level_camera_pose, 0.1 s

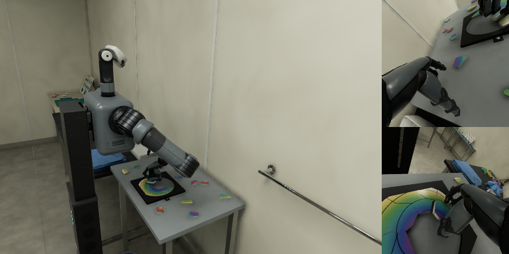R -194 822 1313, 0 100 0, -90 0 44, 24, tips 16 19 108, 26 74 110, 6 45 64, -14 43 57. L -216 807 1606, 0 100 0, -92 0 39, 71, tips 17 13 122, 29 -105 124, 6 -44 75, -13 -40 67. Base. Camera 854, 1 34 94, 100 -4 0
R452706578500600500410500544024t500500500i500500500m500500500r500500500 L446702651500600500408500539071t500500500i500500500m500500500r500500500 B500500500

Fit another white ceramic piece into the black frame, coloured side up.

R452706578499600500410499544009t504520494i499481491 Lr500501499
